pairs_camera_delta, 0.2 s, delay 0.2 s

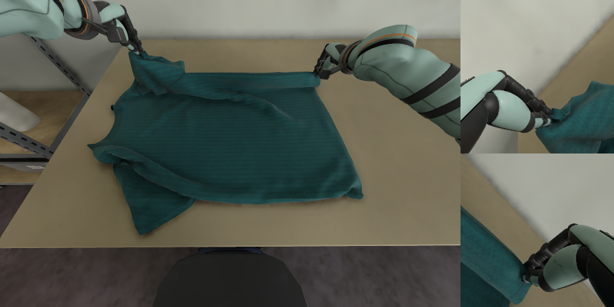R 270 -254 472, 0 13 99, 0 -99 13, 0, tips 12 30 105, 18 41 105, 4 40 105. L -219 -246 358, 1 17 99, -5 98 -17, 0, tips 13 -34 105, 18 -43 106, 3 -38 105. Base. Head 0 40. Camera 360, 0 -49 -87

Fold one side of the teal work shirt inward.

R: position x=+0 y=+21 z=-2 rotation rx=+4.7 ry=-0.3 rz=+0.2 thumb thumb_x=+5 thumb_y=+36 thumb_z=-21 index index_x=-4 index_y=-24 index_z=-14 middle middle_x=+1 middle_y=-11 middle_z=-7 | L: position x=-2 y=+58 z=-3 rotation rx=+1.3 ry=+1.9 rz=+3.2 thumb thumb_x=+6 thumb_y=-36 thumb_z=-22 index index_x=-4 index_y=+25 index_z=-14 middle middle_x=+2 middle_y=+12 middle_z=-8
